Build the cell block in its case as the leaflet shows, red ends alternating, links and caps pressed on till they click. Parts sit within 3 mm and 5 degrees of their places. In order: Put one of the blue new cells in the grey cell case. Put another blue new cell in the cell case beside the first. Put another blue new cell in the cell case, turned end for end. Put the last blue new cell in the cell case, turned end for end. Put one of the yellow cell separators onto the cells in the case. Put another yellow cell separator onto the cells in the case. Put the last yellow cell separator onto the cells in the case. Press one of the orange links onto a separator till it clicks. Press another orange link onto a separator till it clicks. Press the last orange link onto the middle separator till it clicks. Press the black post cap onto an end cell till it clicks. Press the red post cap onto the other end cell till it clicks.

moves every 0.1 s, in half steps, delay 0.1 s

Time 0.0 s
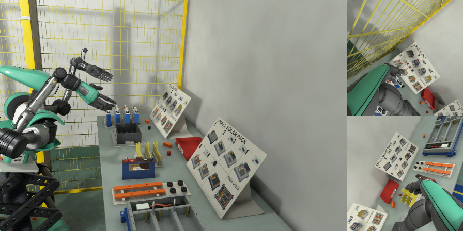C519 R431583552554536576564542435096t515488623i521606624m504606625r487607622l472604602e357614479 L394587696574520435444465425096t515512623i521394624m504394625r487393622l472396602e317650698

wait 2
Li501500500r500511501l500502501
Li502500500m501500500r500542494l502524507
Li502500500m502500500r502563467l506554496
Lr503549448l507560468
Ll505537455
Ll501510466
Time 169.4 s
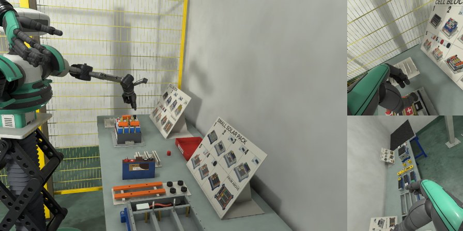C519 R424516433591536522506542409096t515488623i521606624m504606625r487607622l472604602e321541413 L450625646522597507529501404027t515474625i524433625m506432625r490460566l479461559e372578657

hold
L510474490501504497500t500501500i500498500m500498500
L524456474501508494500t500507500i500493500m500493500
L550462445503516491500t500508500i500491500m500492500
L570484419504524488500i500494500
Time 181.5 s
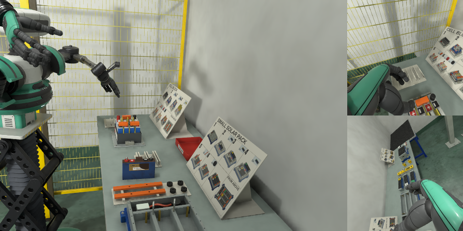C519 R424516433591536522506542409096t515488623i521606624m504606625r487607622l472604602e321541413 L426604639546588514529501404045t515483625i524423625m506423626r490460566l479461560e350554664

done
